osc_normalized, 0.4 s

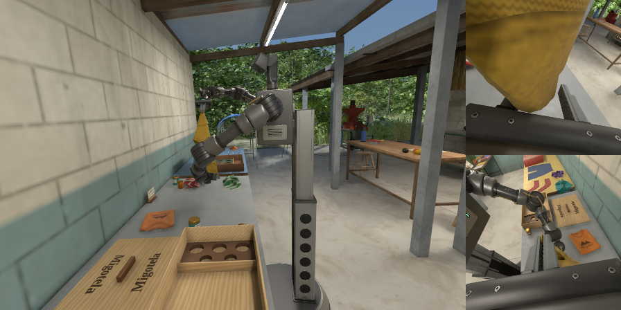R 503 -137 625, -13 85 -51, 99 15 -1, 4. L 457 -151 163, -22 -91 -34, -97 23 0, 54. Base. Camera 69 1284 602, 17 -97 -19, -99 -16 -5

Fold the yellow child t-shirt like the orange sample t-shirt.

[0.000, 0.000, 0.000, 0.000, 0.000, 0.000, 1.00, -0.001, 0.004, -0.002, 0.000, 0.000, 0.000, 0.53, 0.000, 0.000, 0.000]
